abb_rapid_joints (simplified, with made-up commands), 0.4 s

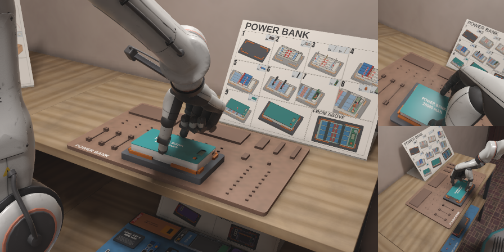R joints 18 -4 131 40 28 -49, 550 -43 68, 4 27 -96, 99 -16 -1, 45, tips 21 21 177, 20 114 178, 9 62 105, -14 57 94, -31 56 84. Torso joints 385. Camera -298 -366 527, 86 29 -43, 34 -94 4
MoveAbsJ [17.9,-4.3,131.4,40.3,28.3,-49.4], v10, fine, tool0;
g_MoveTo 45.2;
Set_thumb [20.7,21.3,177.1];
Set_index [20.3,113.8,178.0];
Set_middle [8.7,62.0,105.2];
Set_ring [-13.8,56.6,93.5];
Set_little [-30.6,55.6,84.4];
Set_torso [384.9];

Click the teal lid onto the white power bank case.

MoveAbsJ [12.9,-10.5,127.8,12.7,31.1,-24.1], v300, fine, tool0;
g_MoveTo 63.2;
Set_thumb [20.4,8.2,176.5];
Set_index [20.6,124.4,178.0];
Set_middle [8.7,62.0,105.3];
Set_ring [-13.8,56.5,93.2];
Set_little [-30.3,55.5,84.3];
